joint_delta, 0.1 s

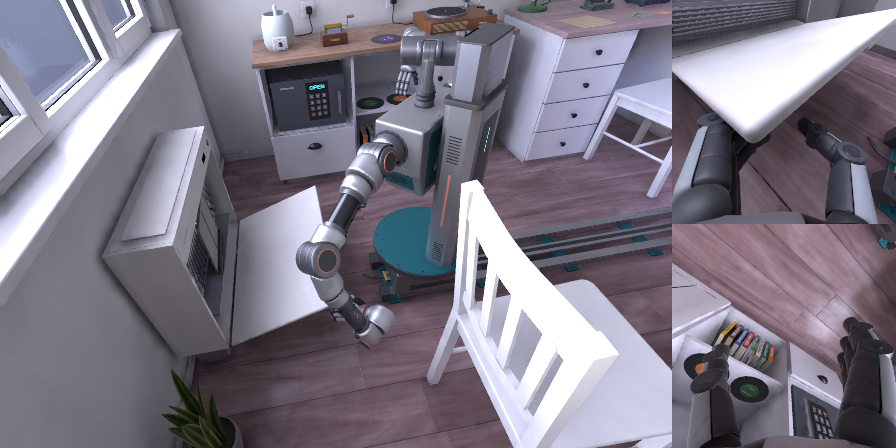R joints 13 106 1 124 111 -93 -57, 404 -518 671, 0 0 -100, 0 100 0, 126, tips 0 -75 145, 23 74 147, 0 74 147, -23 74 147. L joints -12 73 -106 85 -88 -94 -100, 90 509 260, 91 -3 -41, -3 -100 2, 30, tips 0 25 145, 23 -24 147, 0 -23 147, -23 -23 147. Torso joints 247. Base. Camera -482 1072 1376, 51 -54 -67, -77 -63 -8

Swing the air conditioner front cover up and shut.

R503499497500500500499500 L501579500592493492482501t500500500i500502500m500499500r500500500 B500500500
